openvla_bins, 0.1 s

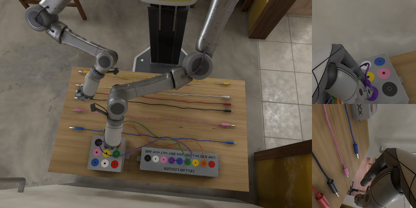R -362 -50 1031, -75 14 65, -8 95 -31, 9, tips 16 33 134, 16 69 135, 7 46 80, -11 43 71. L -214 165 938, -32 32 89, -7 -95 32, 0, tips 17 -39 134, 17 -62 136, 7 -47 77, -10 -44 68. Base. Camera 1045, -1 -31 -95

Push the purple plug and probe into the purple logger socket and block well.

128 128 128 128 128 128 22 128 128 128 128 128 128 128 128 128 128 128 128 128 129 132 128 128 128 0 128 128 128 128 128 128 128 128 127 128 128 128 128 128 128
